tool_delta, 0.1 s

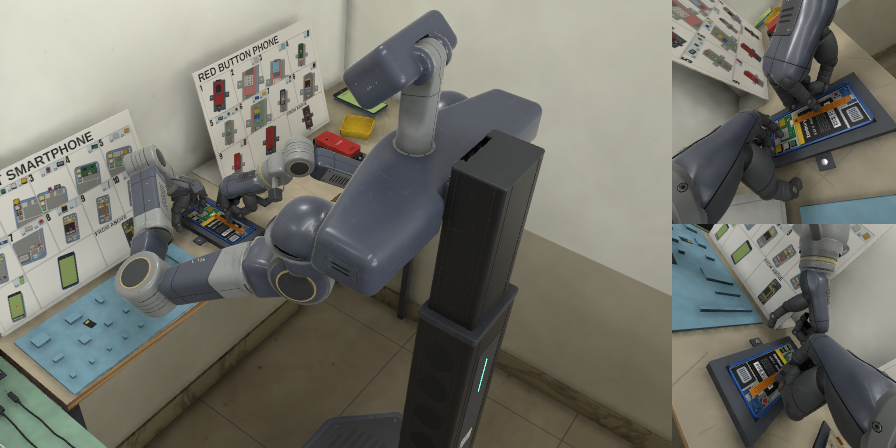R -206 1048 1260, -22 98 2, -97 -22 9, 0, tips 21 44 80, 18 47 124, 6 44 74, -10 40 66, -22 39 60. L -297 1048 1254, -3 100 -4, -43 -5 -90, 45, tips 14 -5 122, 15 -87 123, 6 -44 74, -10 -40 66, -21 -39 60. Base. Camera 1078, 2 64 77, 100 -4 0

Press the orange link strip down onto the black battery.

R499502500502500500500t500500500i499502501m500500500r500500500l500500500 L499502503494501500504t500500500i501492501m500500500r500500500l500500500 B500500500
